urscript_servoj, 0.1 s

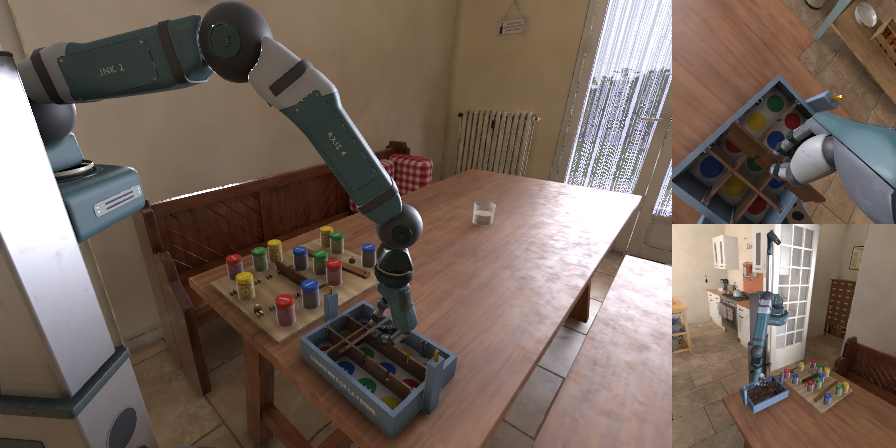R joints 88 71 75 38 43, 114 -538 850, 39 49 -77, -53 -57 -63, 0, tips 15 39 124, 25 54 126, 6 54 125. Torso joints 793. Base. Camera -438 -516 1303, 92 9 -39, 9 -100 -2
servoj([1.5340, 1.2336, 1.3019, 0.6576, 0.7555])
rq_move(255)
set_thumb([0.015, 0.039, 0.124])
set_index([0.025, 0.054, 0.126])
set_middle([0.006, 0.054, 0.125])
set_torso([0.793])
set_base([0.000, 0.000, 0.0000])

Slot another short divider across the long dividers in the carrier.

servoj([1.5337, 1.2602, 1.2814, 0.6517, 0.7558])
set_thumb([0.016, 0.051, 0.120])
set_index([0.023, 0.046, 0.123])
set_middle([0.005, 0.048, 0.122])
set_base([0.000, 0.000, 0.0004])
